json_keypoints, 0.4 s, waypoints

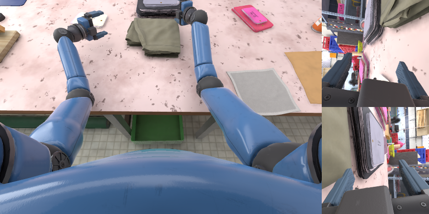R 895 -91 139, 90 35 -26, 25 10 96, 90. L 817 319 106, 81 -54 -22, -19 12 -98, 90. Base. Head 0 64. Camera 92 0 556, 43 0 -90, 0 -100 0
{"right": {"points": [786.9, -132.2, 170.2, 881.5, -96.1, 85.6, 908.4, -85.5, 191.5]}, "left": {"points": [719.7, 384.0, 132.8, 807.2, 326.0, 52.8, 827.5, 312.9, 159.9]}, "base": [0.0, 0.0, 0.000], "head": [0.000, 1.121]}

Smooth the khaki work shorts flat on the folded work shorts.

{"right": {"points": [804.4, -52.3, 170.5, 901.8, -24.5, 86.0, 929.6, -16.4, 191.9]}, "left": {"points": [719.5, 384.0, 132.6, 806.9, 326.0, 52.6, 827.3, 312.9, 159.8]}, "base": [0.1, 0.0, 0.000]}
